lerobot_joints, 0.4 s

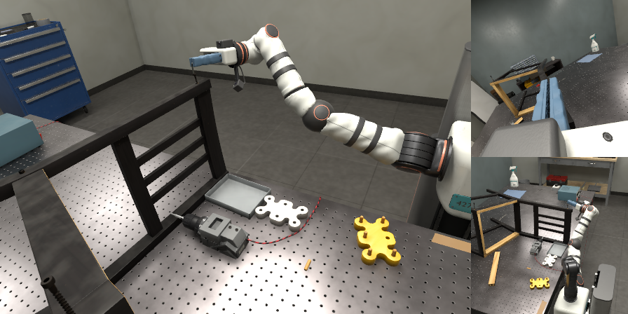R joints 134 66 47 32 -90 -35, 244 -705 382, 93 -36 11, -34 -93 -15, 3. Torso joints 509. Camera 876 -182 627, -68 -47 -56, -51 86 -10
{"j1.pos": 134.4, "j2.pos": 66.0, "j3.pos": 47.5, "j4.pos": 32.1, "j5.pos": -90.0, "j6.pos": -35.0, "grip.pos": 3, "t1.pos": 509.1}

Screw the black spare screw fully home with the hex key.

{"j1.pos": 126.3, "j2.pos": 69.3, "j3.pos": 53.1, "j4.pos": 38.4, "j5.pos": -89.2, "j6.pos": -30.8, "grip.pos": 0, "t1.pos": 509.1}
